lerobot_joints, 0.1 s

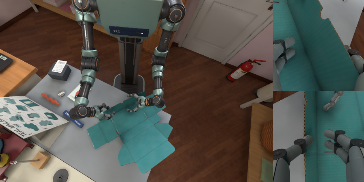R joints 33 -1 63 38 -112 -25, 516 -95 93, -29 58 -76, 84 54 8, 20, tips 0 -19 145, 12 18 147, -12 19 147. L joints 8 -3 81 52 -96 19, 431 24 42, -12 -81 -57, -94 -9 33, 86, tips 0 52 146, 12 -50 147, -12 -52 147. Torso joints 771. Base. Camera 755 36 914, -44 4 -90, -4 100 7
{"right_j1.pos": 33.0, "right_j2.pos": -0.8, "right_j3.pos": 62.9, "right_j4.pos": 37.8, "right_j5.pos": -111.5, "right_j6.pos": -24.6, "right_grip.pos": 16, "right_thumb_x.pos": 0.0, "right_thumb_y.pos": -18.9, "right_thumb_z.pos": 144.9, "right_index_x.pos": 11.5, "right_index_y.pos": 18.0, "right_index_z.pos": 146.7, "right_middle_x.pos": -11.5, "right_middle_y.pos": 18.6, "right_middle_z.pos": 146.8, "left_j1.pos": 8.2, "left_j2.pos": -3.5, "left_j3.pos": 81.2, "left_j4.pos": 51.6, "left_j5.pos": -96.2, "left_j6.pos": 18.8, "left_grip.pos": 68, "left_thumb_x.pos": 0.0, "left_thumb_y.pos": 51.7, "left_thumb_z.pos": 145.7, "left_index_x.pos": 11.5, "left_index_y.pos": -50.0, "left_index_z.pos": 146.5, "left_middle_x.pos": -11.5, "left_middle_y.pos": -52.5, "left_middle_z.pos": 146.6, "t1.pos": 771.2, "forward.pos": 0.0, "left.pos": 0.0, "turn_left.pos": 0.0}

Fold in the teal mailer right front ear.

{"right_j1.pos": 33.2, "right_j2.pos": -1.1, "right_j3.pos": 58.5, "right_j4.pos": 36.5, "right_j5.pos": -108.2, "right_j6.pos": -27.3, "right_grip.pos": 9, "right_thumb_x.pos": 0.0, "right_thumb_y.pos": -14.9, "right_thumb_z.pos": 145.9, "right_index_x.pos": 11.5, "right_index_y.pos": 13.3, "right_index_z.pos": 146.8, "right_middle_x.pos": -11.5, "right_middle_y.pos": 12.8, "right_middle_z.pos": 146.9, "left_j1.pos": 9.8, "left_j2.pos": -3.5, "left_j3.pos": 74.8, "left_j4.pos": 51.3, "left_j5.pos": -97.0, "left_j6.pos": 19.7, "left_grip.pos": 71, "left_thumb_x.pos": 0.0, "left_thumb_y.pos": 50.1, "left_thumb_z.pos": 145.9, "left_index_x.pos": 11.5, "left_index_y.pos": -50.2, "left_index_z.pos": 146.0, "left_middle_x.pos": -11.5, "left_middle_y.pos": -61.4, "left_middle_z.pos": 147.7, "t1.pos": 769.6, "forward.pos": 0.0, "left.pos": 0.0, "turn_left.pos": 0.0}
